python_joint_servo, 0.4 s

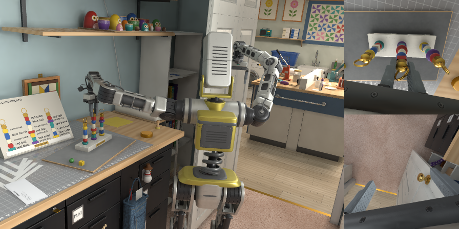R joints 144 20 -127 64 -41 102 -148, 471 -172 394, 0 0 -100, 0 100 0, 110. L joints 47 109 -46 81 102 -94 -144, 254 637 189, 0 0 -100, 85 -53 0, 22. Torso joints 423. Base. Camera -1425 215 719, 96 -1 -29, 1 -100 7
right.servo_j([2.509, 0.351, -2.220, 1.115, -0.712, 1.783, -2.579])
right.gripper.move(0.110)
left.servo_j([0.819, 1.909, -0.807, 1.415, 1.786, -1.646, -2.521])
left.gripper.move(0.022)
torso.move(0.423)
base.move(0.000, 0.000, 0.000)

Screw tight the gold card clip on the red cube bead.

left.servo_j([0.835, 1.901, -0.812, 1.411, 1.777, -1.657, -2.807])
left.gripper.move(0.035)
base.move(0.000, 0.000, 0.001)
